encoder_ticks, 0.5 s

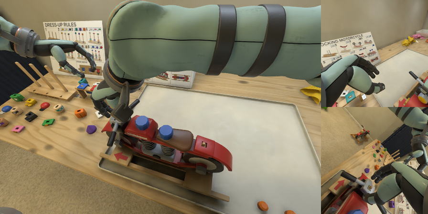R joints 125 21 -69 93 114 -67 33, 388 216 211, 2 3 -100, 4 100 3, 38, tips 12 14 104, 17 65 106, 3 65 105. L joints 123 118 -94 107 163 -71 25, 473 343 265, -17 -62 -76, -97 26 1, 23, tips 13 -22 105, 18 -57 106, 3 -58 105. Torso joints 113. Base. Head 19 31. Camera 241 32 449, 61 28 -74, 31 -94 -10
3465,2291,1264,3105,3347,1288,2426,38,12,14,104,17,65,106,3,65,105,3451,3394,975,3261,3906,1241,2330,23,13,-22,105,18,-57,106,3,-58,105,113,0,0,2048,2267,2399

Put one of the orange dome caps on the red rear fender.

3508,2297,1296,3063,3419,1241,2413,38,12,14,104,17,65,106,3,65,105,3451,3393,975,3260,3906,1241,2330,24,13,-22,105,18,-57,106,3,-58,105,113,0,0,2048,2265,2399
